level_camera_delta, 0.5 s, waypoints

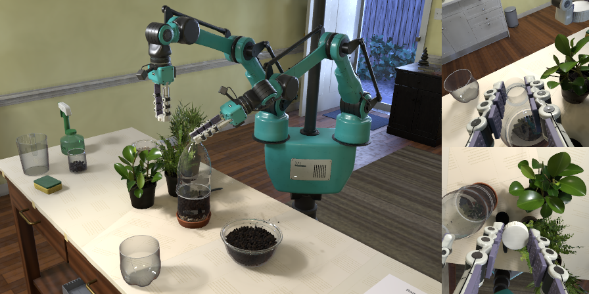R -184 476 1436, 0 100 0, -61 0 80, 32. L -66 526 1371, -82 47 -32, -36 0 93, 26. Camera 833, 0 38 92, 100 -1 0

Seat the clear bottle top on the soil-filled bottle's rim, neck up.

R500500500500500500495 L491503496502500494492
